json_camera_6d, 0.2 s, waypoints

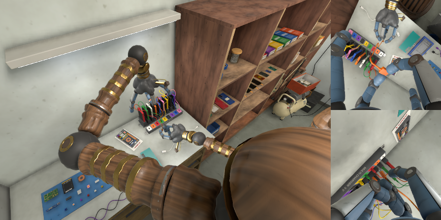R -14 140 1102, -76 -11 63, -28 -83 -48, 0, tips 0 33 117, 22 0 179, 0 -8 151, -22 0 179. L -79 -48 858, 12 63 77, 46 65 -61, 10, tips 0 15 161, 116 0 177, 0 -15 161, -116 0 177. Base. Camera 1020, -3 -67 -74
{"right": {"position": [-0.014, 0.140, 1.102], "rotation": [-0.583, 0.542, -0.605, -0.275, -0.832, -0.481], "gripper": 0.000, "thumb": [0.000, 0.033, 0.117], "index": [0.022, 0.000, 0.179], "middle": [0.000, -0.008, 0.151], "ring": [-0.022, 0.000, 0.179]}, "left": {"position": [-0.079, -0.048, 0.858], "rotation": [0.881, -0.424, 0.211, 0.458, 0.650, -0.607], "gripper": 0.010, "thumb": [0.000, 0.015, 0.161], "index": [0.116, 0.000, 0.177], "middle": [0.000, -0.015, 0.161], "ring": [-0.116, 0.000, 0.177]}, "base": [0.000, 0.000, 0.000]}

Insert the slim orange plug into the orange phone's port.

{"right": {"position": [-0.017, 0.140, 1.104], "rotation": [-0.582, 0.543, -0.605, -0.277, -0.832, -0.481], "gripper": 0.000, "thumb": [0.000, 0.035, 0.122], "index": [0.022, 0.000, 0.179], "middle": [0.000, -0.021, 0.139], "ring": [-0.022, 0.000, 0.179]}, "left": {"position": [-0.079, -0.048, 0.858], "rotation": [0.881, -0.424, 0.211, 0.458, 0.650, -0.607], "gripper": 0.000, "thumb": [0.000, 0.004, 0.151], "index": [0.116, 0.000, 0.176], "middle": [0.000, 0.005, 0.144], "ring": [-0.115, 0.000, 0.177]}, "base": [0.000, 0.000, 0.000]}
